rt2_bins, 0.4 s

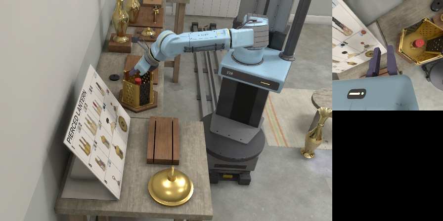R 657 -332 219, 17 -68 -72, -98 -18 -7, 16. Base. Camera 1686 245 986, -71 -30 -63, -43 90 6

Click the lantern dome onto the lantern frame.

0 131 132 128 127 127 131 117 128 128 128
